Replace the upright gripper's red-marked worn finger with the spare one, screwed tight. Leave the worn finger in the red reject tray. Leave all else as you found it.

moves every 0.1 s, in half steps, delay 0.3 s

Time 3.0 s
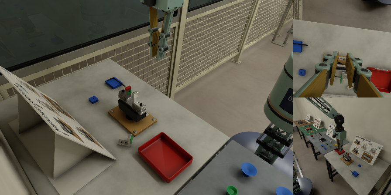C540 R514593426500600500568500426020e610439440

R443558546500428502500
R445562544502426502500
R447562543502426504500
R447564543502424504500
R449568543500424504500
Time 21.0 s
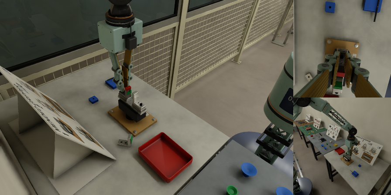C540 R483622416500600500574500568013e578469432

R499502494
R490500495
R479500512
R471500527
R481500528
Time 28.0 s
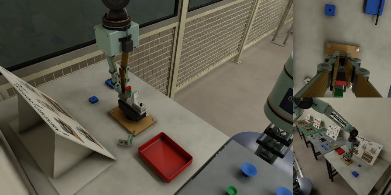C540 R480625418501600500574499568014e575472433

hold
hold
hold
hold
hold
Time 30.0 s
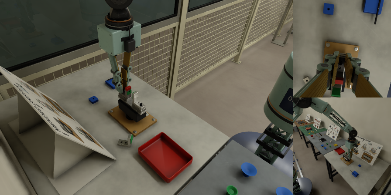C540 R483626417500600499574501568015e576471433

R471500525
R485500529
R506502517
R525500495
R531500475500500500524
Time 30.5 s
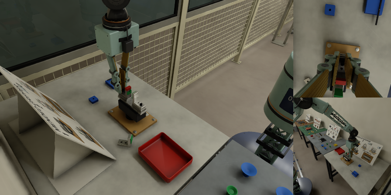C540 R480625418500600500574499568013e575472433

R521498476
R503496488
R496498496
hold
hold
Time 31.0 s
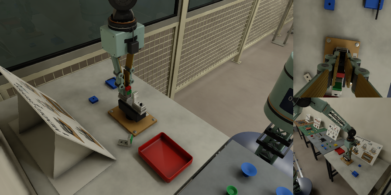C540 R484625415499600500573501568014e577469432

hold
hold
hold
R509492491
R518486480
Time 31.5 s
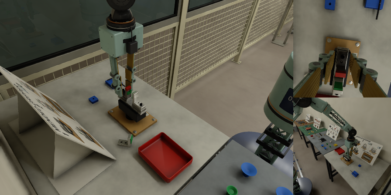C540 R484625415500600500573500568038e577470431

R520484478
R516488482
R509494489
R504496496500500500500
hold
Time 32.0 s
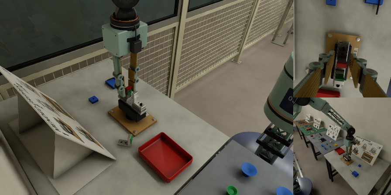C540 R487623411500600500574500568038e580467430

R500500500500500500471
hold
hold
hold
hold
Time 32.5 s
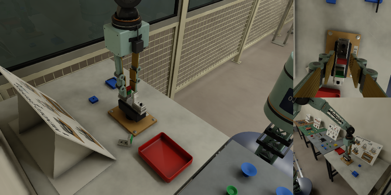C540 R488622410500600500573500568035e581466429

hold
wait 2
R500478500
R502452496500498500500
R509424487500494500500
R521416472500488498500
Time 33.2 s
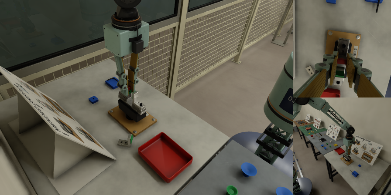C540 R488622410500600500573500568021e581466429

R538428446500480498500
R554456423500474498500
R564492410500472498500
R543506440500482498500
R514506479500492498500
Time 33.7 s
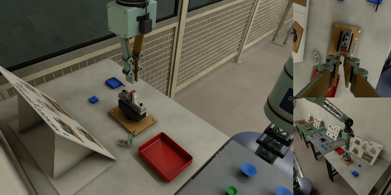C540 R493604404499600500567501574010e590456427

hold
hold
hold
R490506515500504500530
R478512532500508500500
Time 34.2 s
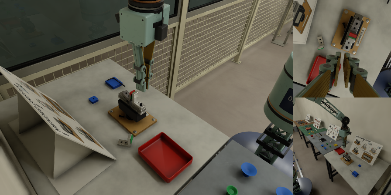C540 R501603392499600501556500583008e596453421

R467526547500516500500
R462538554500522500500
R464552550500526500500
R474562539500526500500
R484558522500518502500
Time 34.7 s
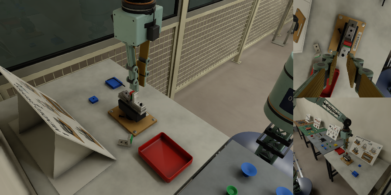C540 R496607399500600501563500578032e592456423

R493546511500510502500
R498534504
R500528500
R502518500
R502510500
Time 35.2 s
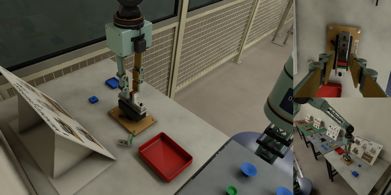C540 R491621407501600500575499566038e582465427

hold
hold
hold
R498500500500500502471
hold
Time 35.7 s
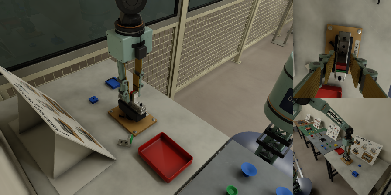C540 R491625407501600500575500566038e581467427

R500500500500500500500
hold
hold
hold
hold
